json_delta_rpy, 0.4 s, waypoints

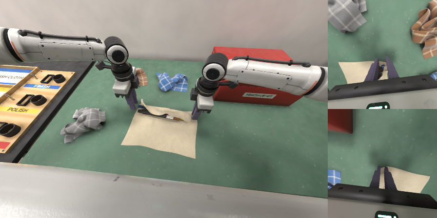R 445 -107 813, 1 1 -100, -100 1 -1, 14. L 465 185 834, 0 1 -100, 100 -1 0, 26. Base. Head 6 54. Camera 142 8 1269, 58 6 -81, 10 -99 0

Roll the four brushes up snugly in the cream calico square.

{"right": {"position": {"x": 0.3, "y": -1.2, "z": -3.9}, "rotation": {"roll": -0.1, "pitch": 0.5, "yaw": -0.4}}, "left": {"position": {"x": -0.4, "y": 4.0, "z": 16.0}, "rotation": {"roll": -0.2, "pitch": -0.2, "yaw": 0.1}, "grip": 0.23}, "base": {"forward": 0.0, "left": -0.1, "turn_left": 0.0}, "head": {"pan": 0.5, "tilt": -0.6}}
